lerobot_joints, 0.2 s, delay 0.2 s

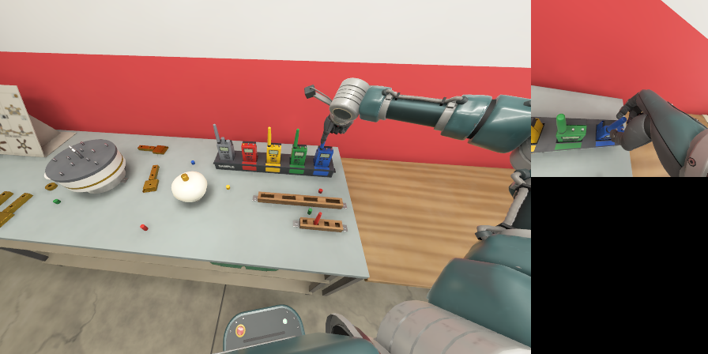R joints 115 60 -120 102 63 -68 92, 603 -308 984, 9 12 -99, 76 -65 0, 12, tips 14 28 124, 15 67 125, 6 44 69, -10 40 62, -22 41 55. Torso joints 662. Base. Head -9 50. Camera 129 -17 1379, 63 -10 -77, -16 -99 0
{"j1.pos": 114.8, "j2.pos": 59.7, "j3.pos": -120.1, "j4.pos": 102.1, "j5.pos": 62.8, "j6.pos": -67.8, "j7.pos": 92.3, "grip.pos": 13, "thumb_x.pos": 14.5, "thumb_y.pos": 27.8, "thumb_z.pos": 124.2, "index_x.pos": 15.1, "index_y.pos": 66.7, "index_z.pos": 125.5, "middle_x.pos": 6.1, "middle_y.pos": 43.6, "middle_z.pos": 68.6, "ring_x.pos": -9.9, "ring_y.pos": 40.3, "ring_z.pos": 61.8, "little_x.pos": -22.3, "little_y.pos": 40.6, "little_z.pos": 55.1, "t1.pos": 662.5, "forward.pos": 0.0, "left.pos": 0.0, "turn_left.pos": 0.0, "pan.pos": -9.2, "tilt.pos": 50.1}

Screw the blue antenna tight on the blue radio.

{"j1.pos": 113.0, "j2.pos": 66.5, "j3.pos": -119.7, "j4.pos": 95.9, "j5.pos": 83.9, "j6.pos": -44.6, "j7.pos": 37.9, "grip.pos": 13, "thumb_x.pos": 15.0, "thumb_y.pos": 27.0, "thumb_z.pos": 124.2, "index_x.pos": 14.9, "index_y.pos": 65.6, "index_z.pos": 125.4, "middle_x.pos": 6.3, "middle_y.pos": 43.4, "middle_z.pos": 70.9, "ring_x.pos": -9.9, "ring_y.pos": 40.0, "ring_z.pos": 65.5, "little_x.pos": -21.1, "little_y.pos": 38.9, "little_z.pos": 59.5, "t1.pos": 661.1, "forward.pos": 0.1, "left.pos": 0.0, "turn_left.pos": 0.0, "pan.pos": -9.2, "tilt.pos": 50.1}
